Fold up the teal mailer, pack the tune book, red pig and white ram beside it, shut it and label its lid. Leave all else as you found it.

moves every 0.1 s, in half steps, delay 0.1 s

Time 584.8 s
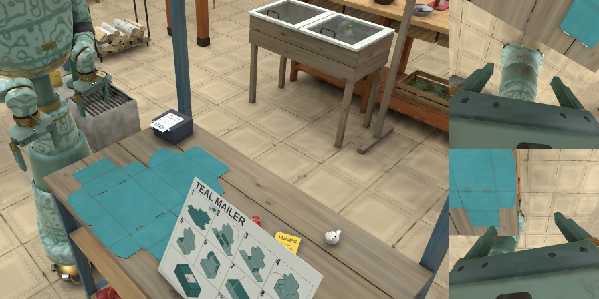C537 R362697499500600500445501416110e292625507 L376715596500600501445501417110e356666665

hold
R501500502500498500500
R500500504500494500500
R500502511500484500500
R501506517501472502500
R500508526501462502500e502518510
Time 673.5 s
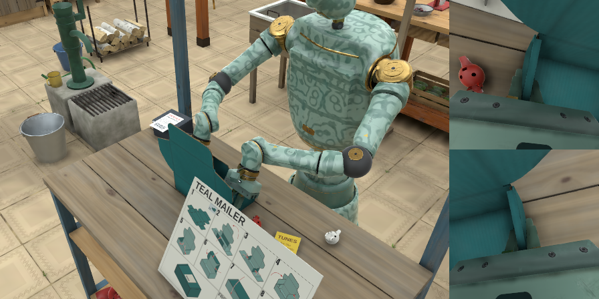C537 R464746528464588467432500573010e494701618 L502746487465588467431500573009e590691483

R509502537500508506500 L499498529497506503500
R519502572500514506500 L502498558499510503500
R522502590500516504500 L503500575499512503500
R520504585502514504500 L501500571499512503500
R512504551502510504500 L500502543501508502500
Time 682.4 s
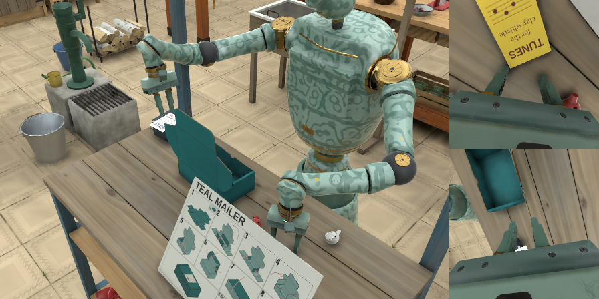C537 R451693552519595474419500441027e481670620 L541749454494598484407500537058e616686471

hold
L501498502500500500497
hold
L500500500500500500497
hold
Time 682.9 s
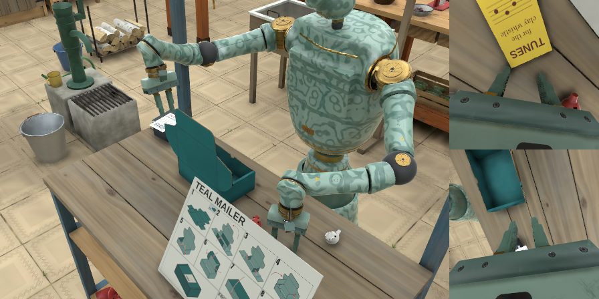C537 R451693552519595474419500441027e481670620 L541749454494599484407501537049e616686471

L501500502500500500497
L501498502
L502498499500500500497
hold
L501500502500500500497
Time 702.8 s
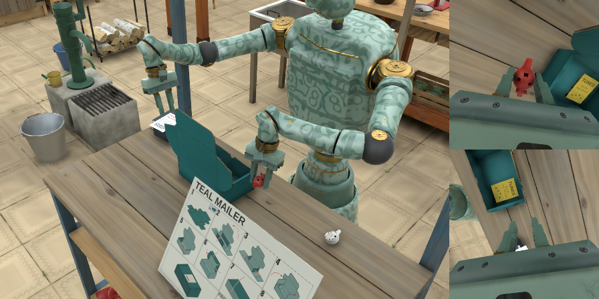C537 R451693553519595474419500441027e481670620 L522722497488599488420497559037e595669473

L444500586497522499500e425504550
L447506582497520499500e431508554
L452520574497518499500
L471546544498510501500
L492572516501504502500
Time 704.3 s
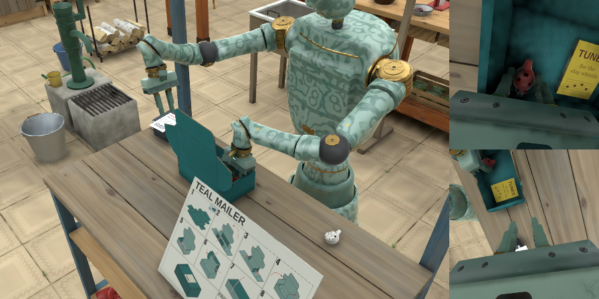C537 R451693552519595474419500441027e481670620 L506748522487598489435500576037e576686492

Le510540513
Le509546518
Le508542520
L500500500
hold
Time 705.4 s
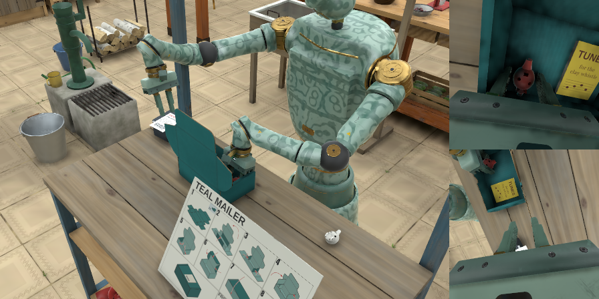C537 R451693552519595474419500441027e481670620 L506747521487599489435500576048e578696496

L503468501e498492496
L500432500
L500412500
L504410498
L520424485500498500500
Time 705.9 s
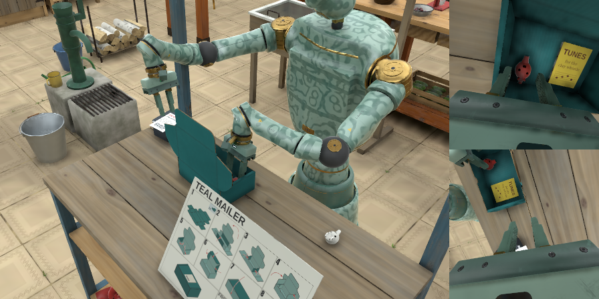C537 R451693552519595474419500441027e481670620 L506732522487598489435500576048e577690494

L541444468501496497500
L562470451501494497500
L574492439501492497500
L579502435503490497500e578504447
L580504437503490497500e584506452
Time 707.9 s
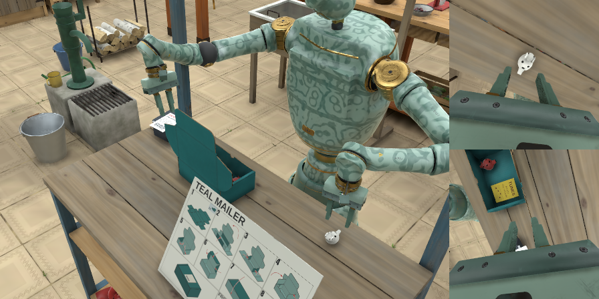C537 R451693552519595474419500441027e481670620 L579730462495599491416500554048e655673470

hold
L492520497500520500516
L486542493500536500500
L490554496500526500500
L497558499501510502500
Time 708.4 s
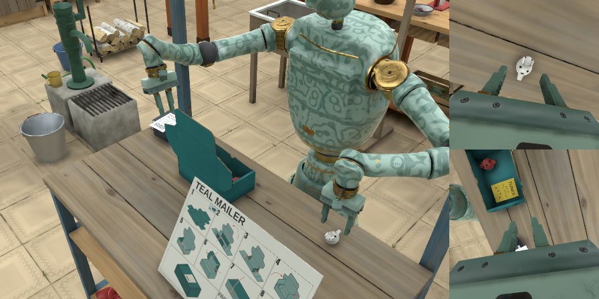C537 R451693552519595474419500441027e481670620 L577738461494599492427501568064e653677470

L500558500
L500554500
L501532502
hold
hold
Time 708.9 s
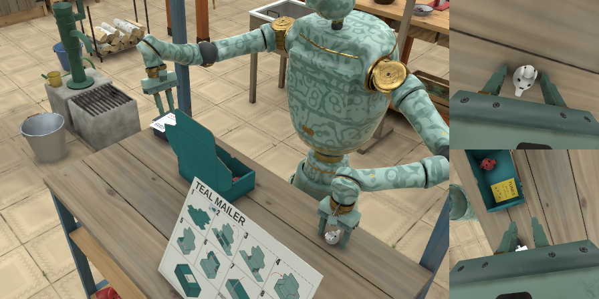C537 R451693552519595474419500441027e481670620 L577749461493599493427500569064e652681471

hold
L500500500500502500496
hold
L500500500500500500496
hold
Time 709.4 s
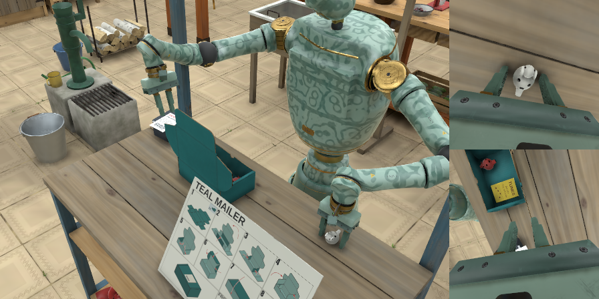C537 R451693552519595474419500441027e481670620 L577749461493599493428500569056e652681471

L501498502500500500496
hold
L502498499500500500496
hold
L501500502500500500496
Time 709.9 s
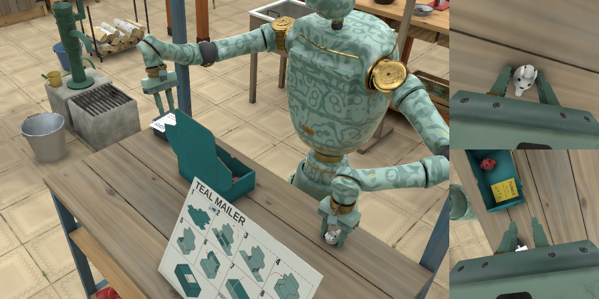C537 R451693552519595474419500441027e481670620 L577748460493599493428500569048e652681471

L501500502
L501498502500500500496
L500498500
L500498500500500500496
hold
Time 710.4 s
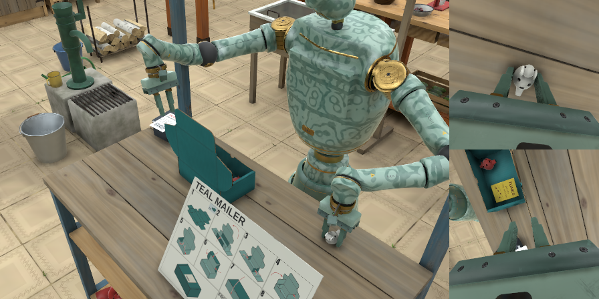C537 R451693552519595474419500441027e481670620 L577748461493599493428500569037e652681471

L500500500498500501496
hold
L503500501500500500496
hold
hold
L500460500
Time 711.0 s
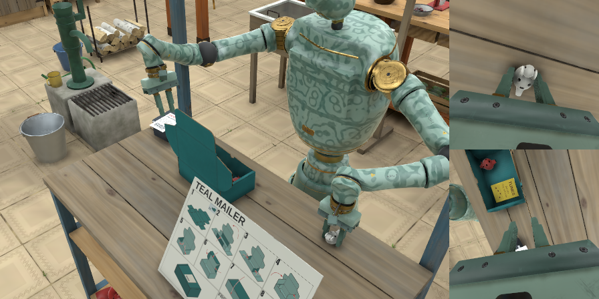C537 R451693552519595474419500441027e481670620 L577748461493599492428500569037e652681471

L500422500
L500408500
L497410503
L480420515
L458436528
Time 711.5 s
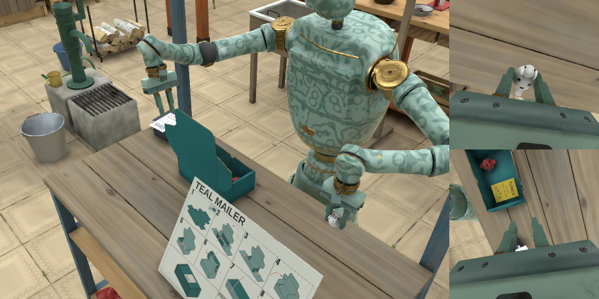C537 R451693552519595474419500441027e481670620 L576726462492599492428500569037e652674469

L432462545500502500500
L415488556498504501500
L410498561
L409498563499502503500
L409498563497504503500
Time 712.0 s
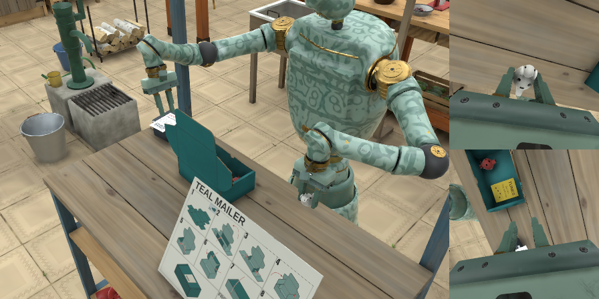C537 R451693552519595474419500441027e481670620 L553721477492599491429501571037e627678467

L411498562
L411498562499502503500e401512523
L409498563500504504500e403512531
L410498561e405508537
L410498561499502503500e407504542
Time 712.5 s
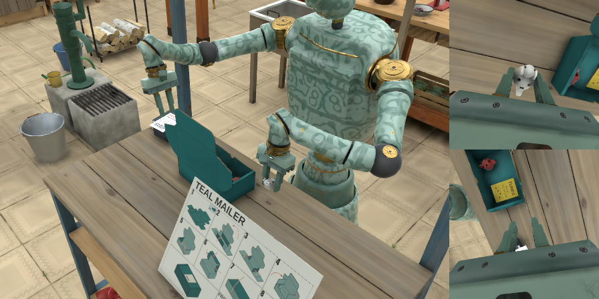C537 R451693552519595474419500441027e481670620 L528721494490599490431500573037e599681474

L411498562497504503500e409502548
L409498563e412500555
L408496561500504504500e416498563
L410498561500504504500e423496571
L412502560e426496578
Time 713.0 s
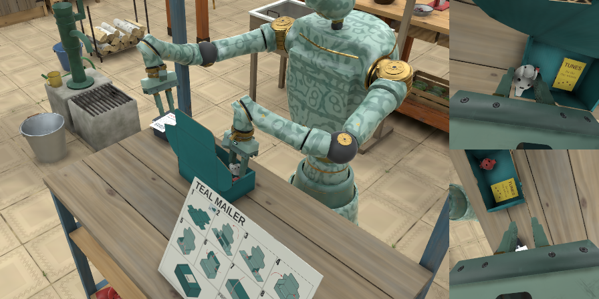C537 R451693552519595474419500441027e481670620 L502721511489599489434501575037e575680491

L419510555497502503500
L446542537
L476572516500502504500
L494586502
L501586497
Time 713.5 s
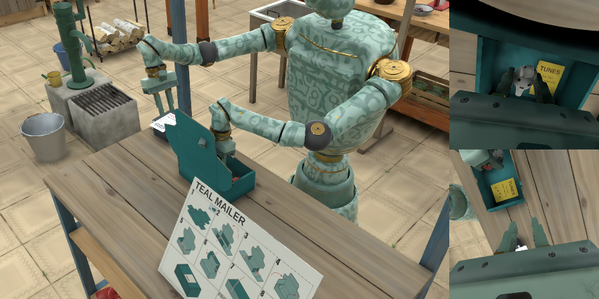C537 R451693552519595474419500441027e481670620 L490734520487598488435501576037e566685505

L502574499
L502556499
L504530498
hold
hold
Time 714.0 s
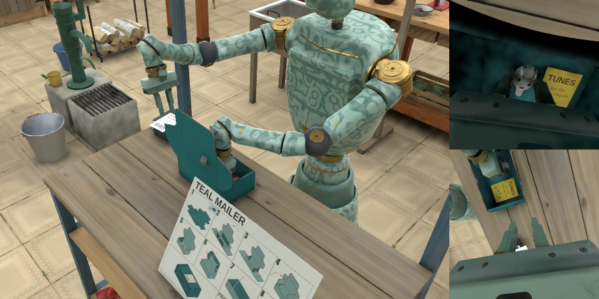C537 R451693552519595474419500441027e481670620 L490747520487598488435500576037e567691507

hold
R504506488498496501520 L500498500500500500511
R507512475499492503500 L500492500
R509512470499492503500 L500460500
R510512472499494503500 L502424499
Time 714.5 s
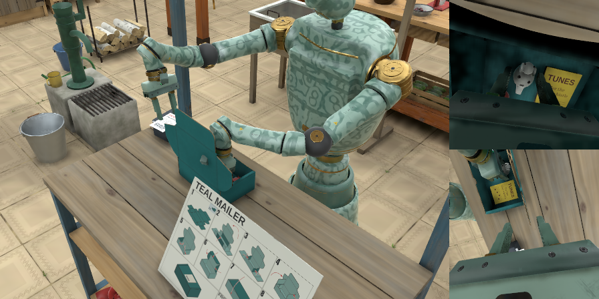C537 R452695548519595474422498437047e482671616 L490743519487598488435500576048e567689507

R508516482499496503500 L503408501
R507522491 L504406498499502498500
R507524495 L514414488501518497500
R506524493 L528422478501536497500
R508522493 L539438469501548497500
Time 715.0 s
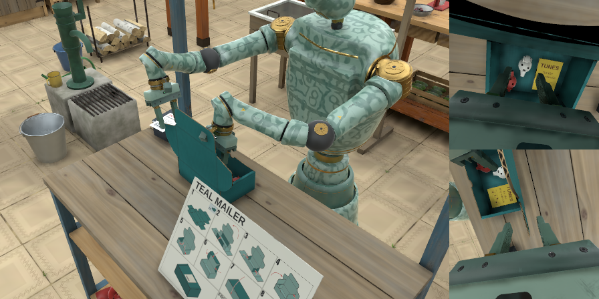C537 R453701545518595474423497436047e484675614 L493719517486599490446500584048e568679499

R508524494 L543454463503554497500
R507524495 L545460462501558497500
R506522493 L545462462500560500500
R505512496 L545462462501560502500
L543462463503558501500
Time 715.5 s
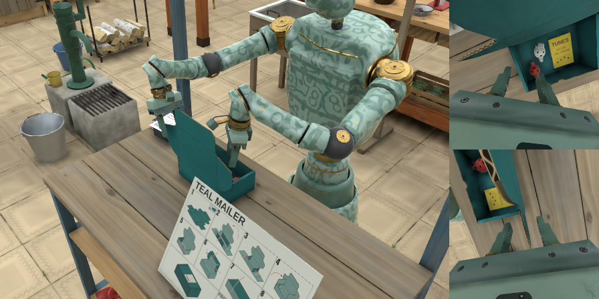C537 R455707543519595474423497436047e485679613 L505707507483599500498500600048e579678486

L534462462501558502500
L523464462502558506500e523500482
L506468463505558507500e509508496
L490470461506556508500
L471470462506556510500
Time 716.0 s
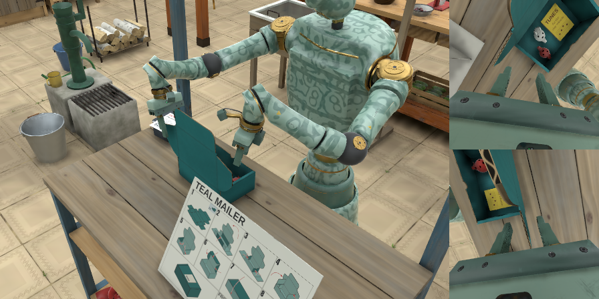C537 R455707543518595474423497436047e485679613 L509698496481597514551498586048e583677482

L457476464507552512500
L459506480505540513500
L467536498502524510500
L476554510500510504500
L484556513
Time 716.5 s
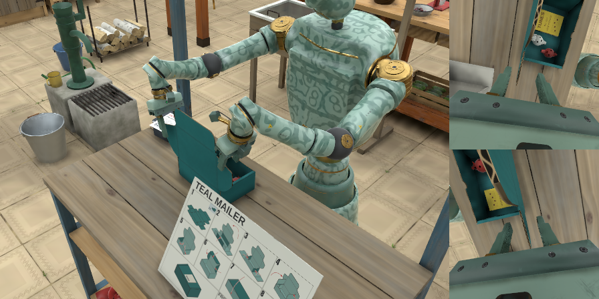C537 R455707543518595474423497436047e485679613 L499702492479595525576500565048e576680490

L493536509
hold
L501500502
hold
R501500502500500500460 L500500500500500500460
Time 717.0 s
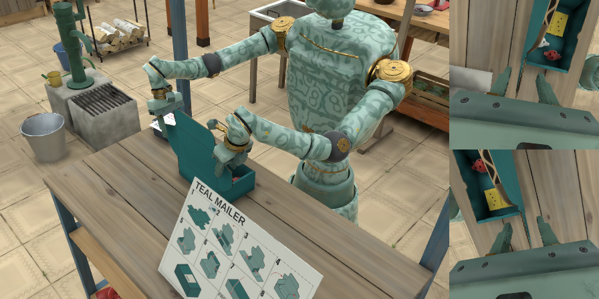C537 R455707543518595474423497436047e485679613 L498707493479595525576500565048e575683491

R501500502500500500460 L497500499500500500460
R501498502500500500467 L494498500500500500460
L496498500500500500485
L498498501
hold
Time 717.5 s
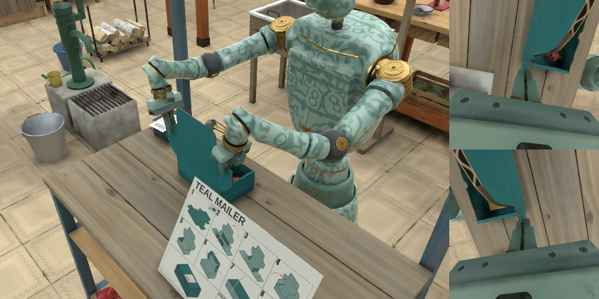C537 R455707543519595474423498436002e485679613 L497707493479595524576500565002e575682492

R504498498500504500500 L503498501500496500500
R512500497500524500500 L509498501502478499500e513516495
R523500497498546501500 L517498499502456499500e525526488
R536498492499566503500e499532535 L524498496502438499500
R545498484501580502500 L529498492502426499500
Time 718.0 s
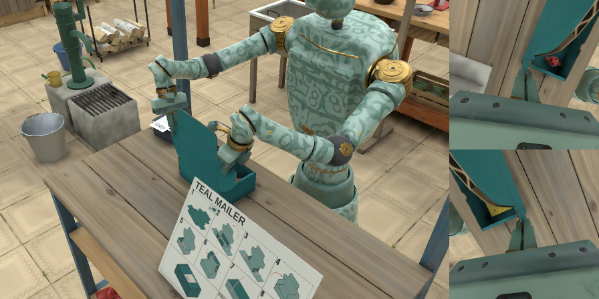C537 R459707542510595469407498464002e484683619 L500707492472594517553501585002e580687489

R551500477501588502500 L532498489501418497500
R553502472501592502500 L530498490501414497500
R554500467503594501500e503490475 L527500491501414497500e521496483
R554500463503594503500e507480454 L523498488501414497500e510488487
R552500459503590503500e510470440 L521498487501418497500e504478488
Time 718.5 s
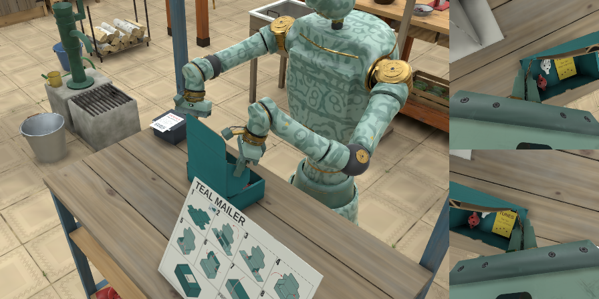C537 R473707534483595473414499550002e485682617 L508707489468594492475500597002e589688482

R548500459503582503500 L518498486499424498500e498474490
R541500462502568504500 L515498483500438500500
R538500465500552504500 L517500482499456503500
R543506478490530517500 L529504486489476515500
R551512492481510534500 L543512493480494530500
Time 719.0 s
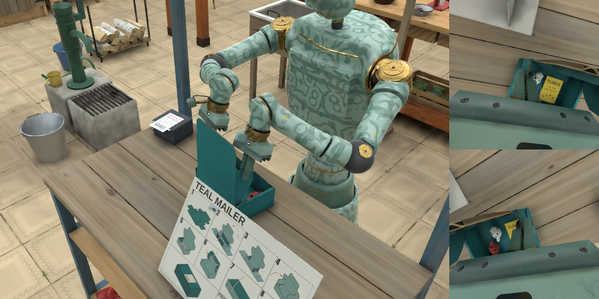C537 R485708525466592483455500589002e488676604 L513707484471592474431499572002e593685479

R550518501479502539500 L546516501476502536500
R542522507479500539500 L541520505474502537500
R532526510477500540500 L531522511474500537500
R525528514477500540500 L526524515474500537500
R521528515478500541500 L524526516474500537500
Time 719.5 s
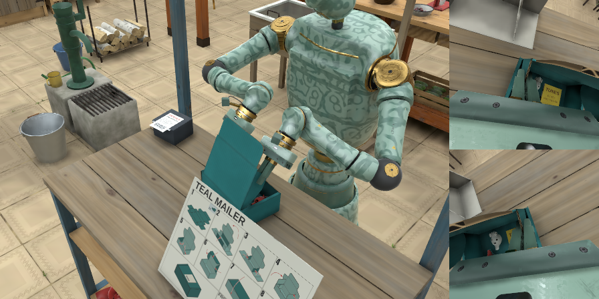C537 R495714527436568463455507589002e489685607 L523713486442567454433492574002e615700478

R519532514478502541500 L521528515474500537500
R516534513477502540500 L518530512474500537500
R513532510478502537500e529560508 L515530511475500534500
R509522507486502525500e525548507 L510518509485500521500
hold
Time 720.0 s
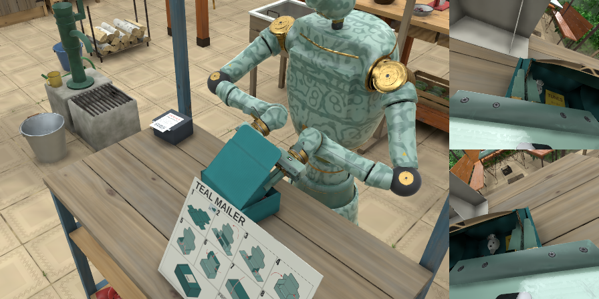C537 R500721530420536452452511587002e494697610 L527721489425534443436488576002e630708482

hold
hold
R499502498503502503532
hold
R498498501501502502500
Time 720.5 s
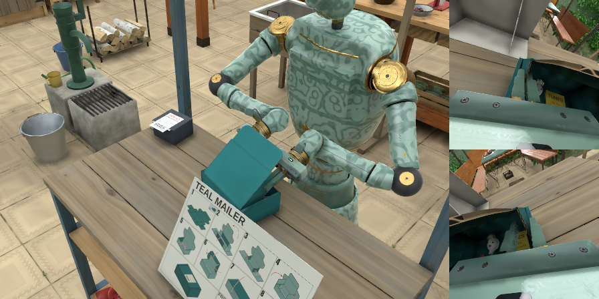C537 R500722530420536452453510588034e495698610 L527721489425535443436488576002e629708482

hold
R512494508
R534486520e530550516
R546480529e543568519
R547478530
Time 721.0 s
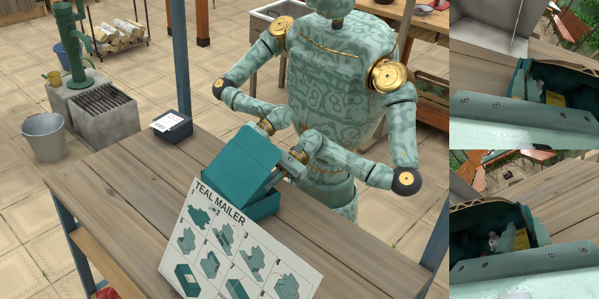C537 R506719534419536453453510588034e500706612 L527721489425535443436488576002e629708482

R530484526
R505492524
R477498538504494494500
R453500565512482482500e416434586
R445482572521476468500e405400600
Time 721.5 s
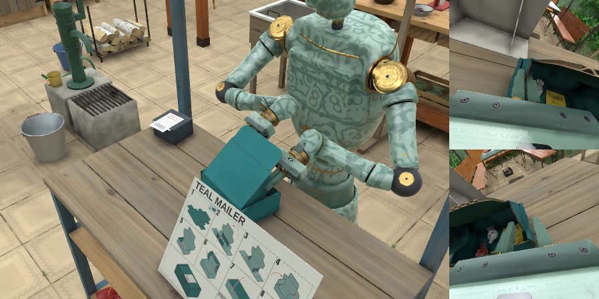C537 R504717545425542449448509585034e495705624 L527721489426535443436488576002e629708482

R456448555529478454500e425396576
R476420527532484450500e443394530
R493406503530492453500e453368485
R504404483530496457500e467362457
R526430448531500466500e493390414
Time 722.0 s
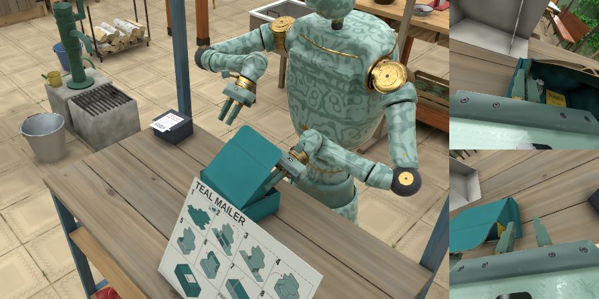C537 R498697551458580458441510580034e479672629 L527721489426535443436488576002e629708482

R544464413529502475500e517424378
R553498392523502488500e540458365 L502500499
R555524391518502497500e555488371
R547548409512502502500e557518397
R535560432508502503500e550538428
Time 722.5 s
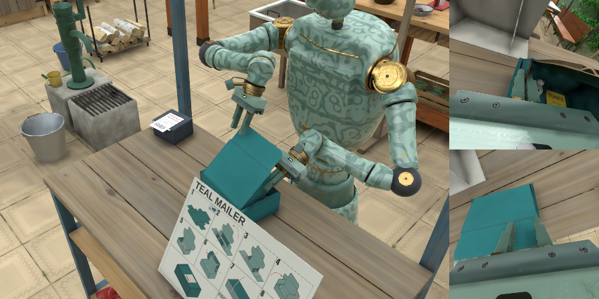C537 R511698525466592478444499583034e490663596 L527721489426535443436488576002e629708482

R517542463
R506514489
hold
hold
L500500500500500500526
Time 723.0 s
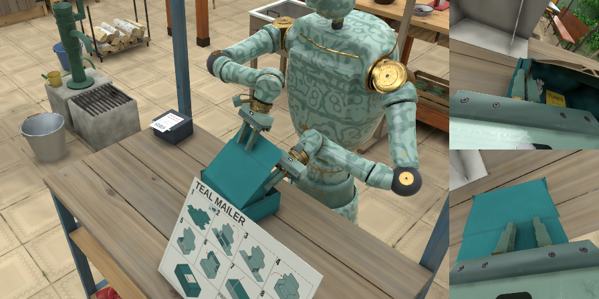C537 R514704520466592480444497583034e494667591 L527721489425535443436488576002e629708482

hold
L501498502
hold
hold
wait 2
L519492514
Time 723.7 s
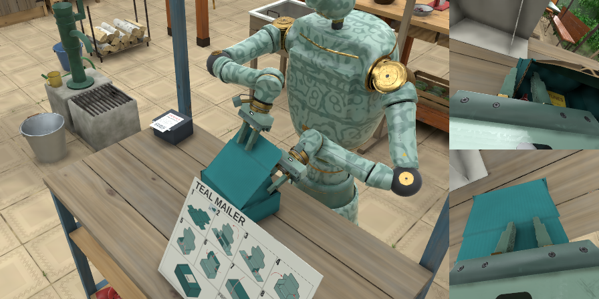C537 R514704520466592479444498583034e494667592 L527721489425535443436488576028e629708482

L538482530
L544476534e519506505
L543480530e517504504
L533488512
L521494489
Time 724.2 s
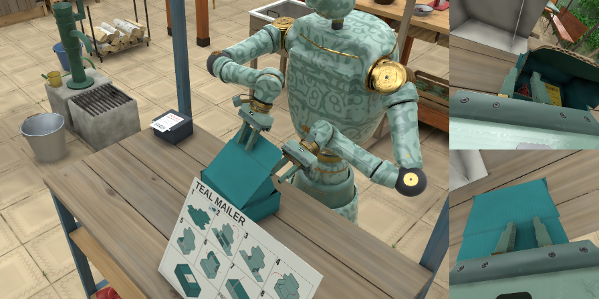C537 R514704520466592479444498583034e494667592 L537716496425535443436488576028e634709483

L528498458505510491500
R503502501 L545502430513522479500
R510512504503500497500 L536502425510528466500
R518528512504500494500 L513500432499532455500
R517536515505500491500 L480500446486536450500
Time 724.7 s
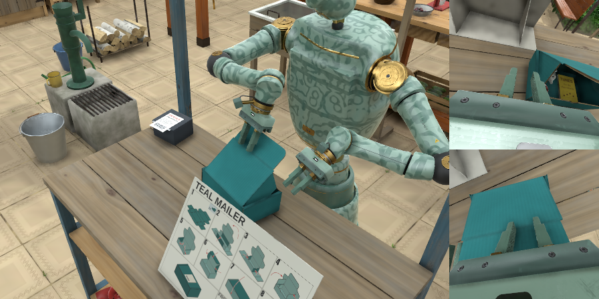C537 R516707521468593481444498583034e494669592 L545717479427555460451498587028e651684472

R516538513505500491500 L452500461475538445500
R515538511506500493500 L438502471470542443500e400490478
R513538512506500493500 L436504476473546444500
R513538510505500491500 L430504483475548445500
R512540508507500491500 L423506491477552449500
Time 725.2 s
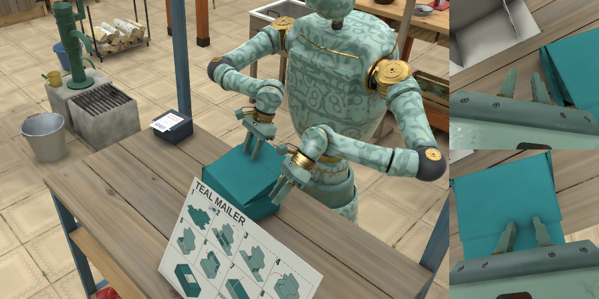C537 R520717524475596485444498583034e495675593 L528718470449580469499535594028e625679467

R507542508507500491500e509536505 L411508504479554455500
R507540506505498491500 L402510519481554460500
R504526505 L396510532484552467500
L396512541488548475500
L399518544489546479500
